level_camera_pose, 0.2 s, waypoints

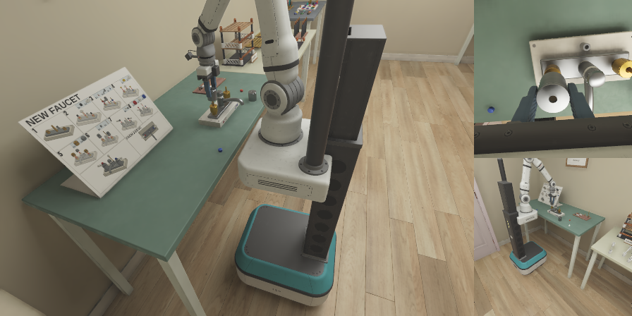R -147 446 988, -1 100 1, 39 0 92, 42. Base. Camera 1457, -5 64 76, 100 8 0
R463612497499600501539500592042 B500500500

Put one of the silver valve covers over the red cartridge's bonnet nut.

R463615497499600501539500592037
